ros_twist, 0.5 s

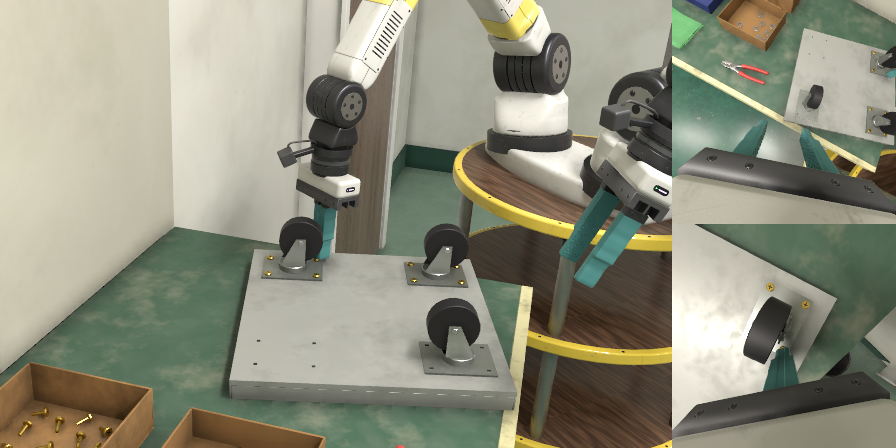R 607 -42 50, 5 1 -100, 17 -99 0, 0. L 518 435 228, 36 -20 -91, -48 -88 0, 56. Camera 1244 1062 655, -47 -79 -40, -87 49 6

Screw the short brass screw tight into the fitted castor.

right_twist: {linear: {x: 0.010, y: -0.012, z: 0.001}, angular: {x: -0.01, y: 0.00, z: 2.08}}
right_gripper: {position: 0.000}
left_twist: {linear: {x: -0.002, y: 0.000, z: 0.001}, angular: {x: 0.00, y: 0.00, z: 0.00}}
left_gripper: {position: 0.056}
